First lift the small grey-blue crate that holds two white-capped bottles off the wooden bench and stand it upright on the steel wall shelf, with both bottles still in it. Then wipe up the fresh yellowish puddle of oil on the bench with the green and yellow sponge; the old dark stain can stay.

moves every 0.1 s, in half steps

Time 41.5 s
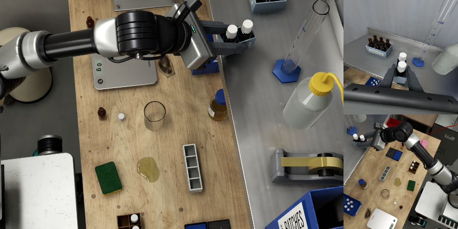C568 R555741393577557529536500407037e423746371

R567540503502524499500
R536540502
R514532503
R503522501500502500500
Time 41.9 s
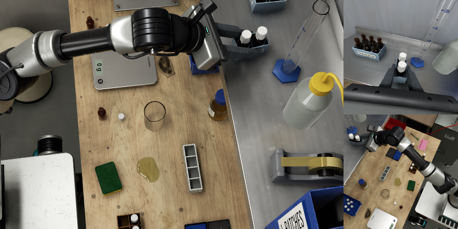C568 R561748394579556524529500404037e429752374

hold
hold
hold
hold
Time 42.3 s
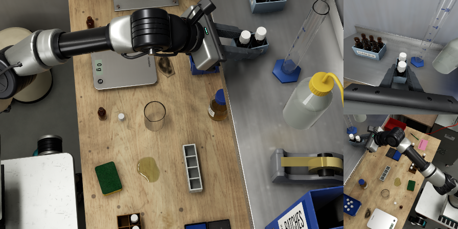C568 R561748394580556524528500404037e428751375

R503508501500500500526
hold
R503506501
hold
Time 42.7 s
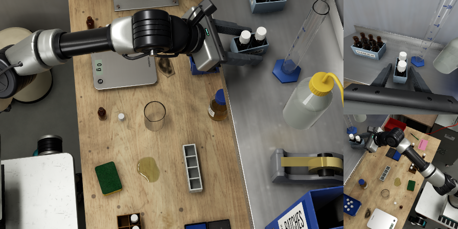C568 R561749394580556523528500404063e427751375

R492496498
R482496495e479490512
R459490489e452476518
R429482481
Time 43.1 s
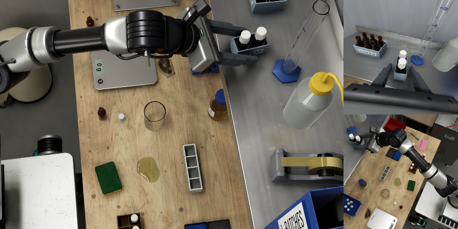C568 R557748393580556524528500404063e424750377

R402484473499500503500
R381494465498500504500
R375520462497498509540
R378548460495496513540e374454482
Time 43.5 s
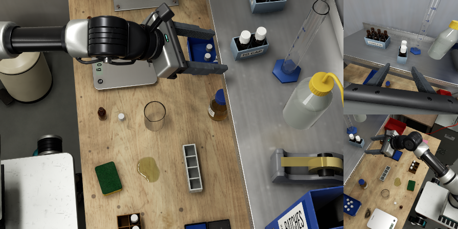C568 R538748387578557524529500404088e404740377

R388578460492496517540
R402598463492496520528
R414614467491494523500
R426622466491494523500
